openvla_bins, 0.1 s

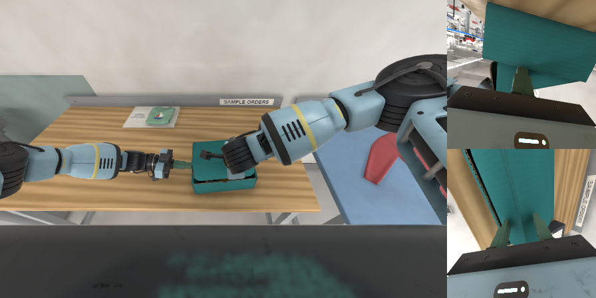R 27 48 558, -5 16 99, -10 -98 15, 47. L -139 68 628, 97 12 22, -5 -75 65, 0. Base. Head 0 50. Camera 625, 0 -65 -76

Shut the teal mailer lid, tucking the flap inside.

128 128 129 128 128 128 108 128 128 128 128 128 128 0 128 128 128 128 128
